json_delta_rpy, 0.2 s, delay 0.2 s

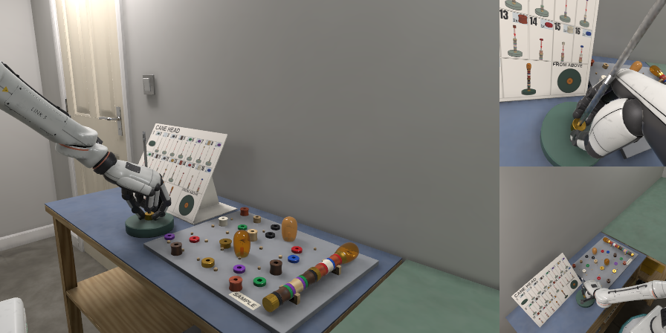R 516 281 51, 17 21 -96, 91 -41 7, 19, tips 22 46 176, 34 87 178, 9 86 177, -14 60 80, -31 59 72. Base. Camera 220 -689 429, 54 80 -24, 83 -56 0

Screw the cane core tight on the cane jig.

{"arm": {"position": {"x": -0.1, "y": 0.8, "z": 0.6}, "rotation": {"roll": 0.0, "pitch": -0.2, "yaw": -17.6}, "grip": 0.03}}
